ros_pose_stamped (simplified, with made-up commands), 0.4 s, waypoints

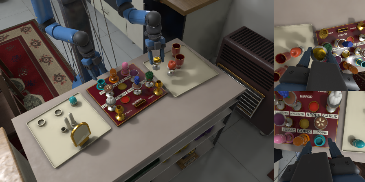R 394 -150 117, 34 9 -94, 26 -97 0, 57. L 561 122 179, 32 -13 -94, -38 -93 0, 52. Base. Camera 1229 -521 1029, -51 38 -77, 62 78 -2
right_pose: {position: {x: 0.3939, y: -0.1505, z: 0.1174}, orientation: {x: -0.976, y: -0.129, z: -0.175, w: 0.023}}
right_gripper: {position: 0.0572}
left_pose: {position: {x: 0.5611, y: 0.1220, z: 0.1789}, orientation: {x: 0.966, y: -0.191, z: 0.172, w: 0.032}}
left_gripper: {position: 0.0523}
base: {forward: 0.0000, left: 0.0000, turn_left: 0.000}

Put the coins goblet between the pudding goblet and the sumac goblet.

right_pose: {position: {x: 0.3960, y: -0.2840, z: 0.1023}, orientation: {x: -0.984, y: -0.035, z: -0.175, w: 0.007}}
left_pose: {position: {x: 0.4899, y: -0.0236, z: 0.1537}, orientation: {x: 0.924, y: -0.338, z: 0.165, w: 0.062}}
left_gripper: {position: 0.0472}
base: {forward: -0.0001, left: 0.0000, turn_left: 0.000}
